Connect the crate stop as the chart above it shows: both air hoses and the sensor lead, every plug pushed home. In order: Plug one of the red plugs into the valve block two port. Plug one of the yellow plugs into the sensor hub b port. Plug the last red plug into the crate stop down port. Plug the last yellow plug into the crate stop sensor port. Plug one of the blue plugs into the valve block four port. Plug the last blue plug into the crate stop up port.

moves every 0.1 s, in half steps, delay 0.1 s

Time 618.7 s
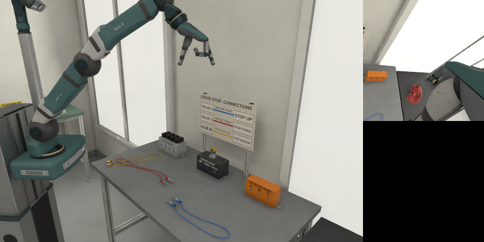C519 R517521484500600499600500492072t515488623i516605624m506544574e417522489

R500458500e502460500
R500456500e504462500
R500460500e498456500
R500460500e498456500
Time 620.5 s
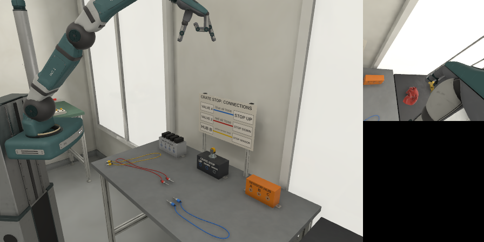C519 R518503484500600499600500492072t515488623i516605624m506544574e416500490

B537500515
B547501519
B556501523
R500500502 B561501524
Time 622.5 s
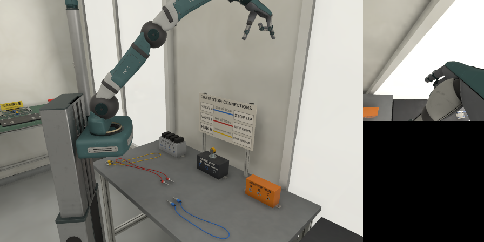C519 R580503515500600499600500510072t515488623i516605624m506544574e477499502

hold
R495530510502500500500t500507502i499494502
R485562519t500512501i499489501
R474588528504500498500i500488501
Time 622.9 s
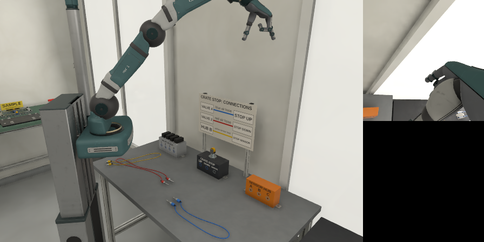C519 R580508516500600500600500510067t515491624i515602625m506544574e470494502

R470602534506500498500t500510499i500489497
R471610536506500498500t500509494i500489489
R470610534506500498500t500512488i501487483
R466610535506500500500t500512484i501489486
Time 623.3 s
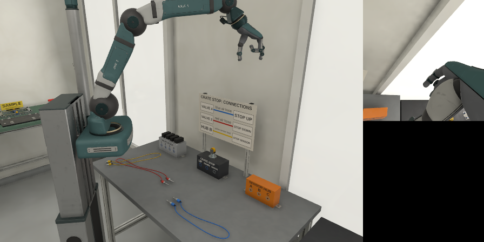C519 R574529523502600503600498510043t515506622i515584619m506544574e456487503

R460608535506500500500t501510487i502490492
R458608535506500500500t501512493i501490498
R458608535506498500500i501489500
R456606535506498500500t501511499i500495500
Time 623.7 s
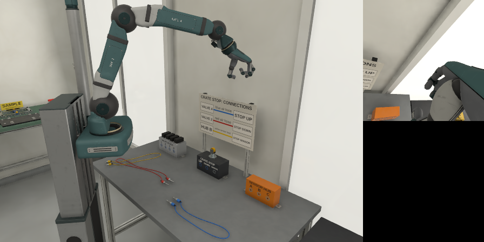C519 R566553531503600508599497510022t516521607i517570608m506544574e450485503

R452604534506498500500t501506500i500498500
R448602532506498500500t500500499i501496498m500500499
R446602532506498500500t500498500i500497500m500499500
R444602532506498500500t500501500i500498500m500500501
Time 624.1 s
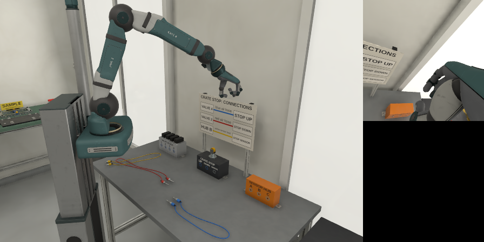C519 R555576538503599512599496511013t517527606i518565607m506544574e450485505

R444602532506496500500m500500501
R442602532506496500500t500503499i500496499m500500499
R442600532506496500500t501508496i502491496m500500497
R442600532506496502500t500502499i500498499m500500499
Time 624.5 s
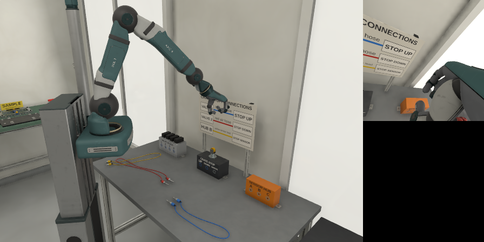C519 R543598545503599516599494514009t517529606i518562607m506543574e455487508

R444600532506496502500t500499501i499504501m500500501
R442600532506494500500t500497502
R442598530506494500500
R442596526506494500500
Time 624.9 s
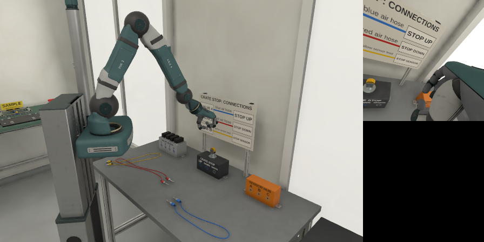C519 R531619551503598521598494517008t518530606i518564607m506543574e465494516

R442594524506494502500
R441590522506494502500
R441590520506494502500
R439588518506494502500
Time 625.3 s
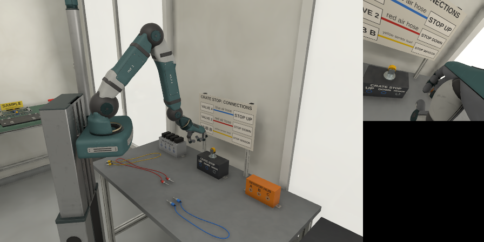C519 R519639556501597525598494521009t518530606i518564607m506543574e478507527

R439586516506494502500
R441582514506494500500
R441580512506492500500
R441578510504492502500
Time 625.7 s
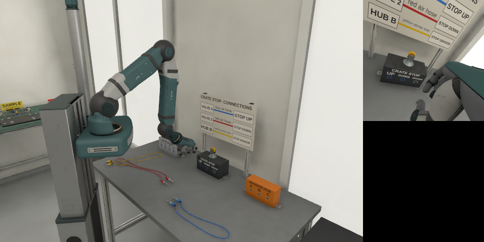C519 R506658560500596529596493525009t518530606i518564607m506543574e487525540

R442576508504492502500
R442574508504492502500
R442572506504492502500
R442570504506492502500
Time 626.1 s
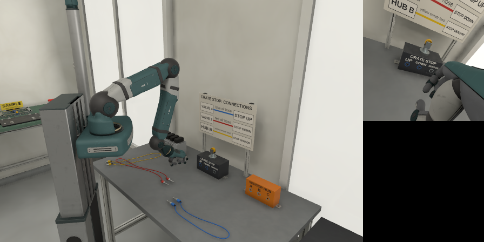C519 R494674562497595531595493531009t518530606i518564607m506543574e489545550

R442570504506492502500
R448562506504492502500
R458550505502494502500
R476530502502496502500
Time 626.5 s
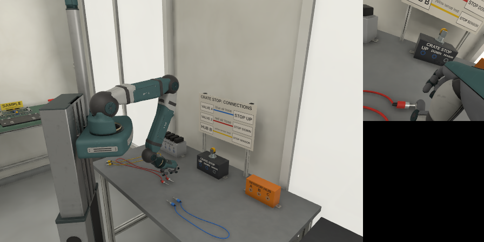C519 R483688563494594534593493536009t518530606i518564607m506543574e486563557

hold
hold
hold
R496510522492488501500t500501500i500499500
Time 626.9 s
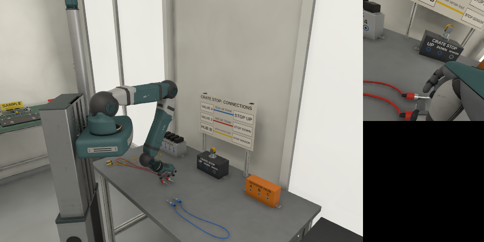C519 R481691563493594535593493537009t518530606i518564607m506543574e486565558

R491522543484478501500t500504499i500497499m500500498
R489530547484476501500t500501500i500499500m500501500
R489534541486480501500t500503499i500497499m500500499
R494532525490488503500t500499501i500500501m500500501
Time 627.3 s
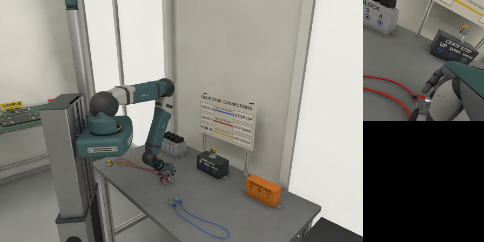C519 R479696571489596524586498550006t518532606i518563607m506544573e480564563

R497528510494494500500m500500501
R498516502
R500506502500500500500t500499500
Rm500500502
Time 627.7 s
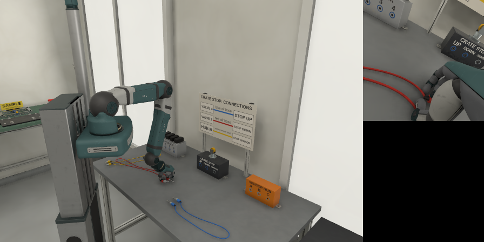C519 R478700573487597520584500554006t518532606i518563608m506543573e479566564

R498504500t500499500
Ri500501500
Rt500499501
Rm499501503
